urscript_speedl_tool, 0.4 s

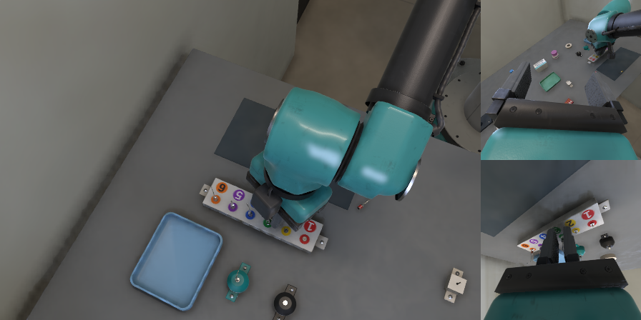R 17 618 185, -15 98 -13, 65 0 -76, 12. L 374 363 175, -85 24 -47, -35 42 84, 94. Camera 656, -5 92 39, 100 6 0

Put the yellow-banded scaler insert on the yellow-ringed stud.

speedl(in_tool([0.007, 0.001, -0.005, 0.00, 0.00, 0.00]), a=5) # right
rq_move(221) # right
speedl(in_tool([0.000, 0.000, 0.000, 0.00, 0.00, 0.00]), a=5) # left
rq_move(0) # left
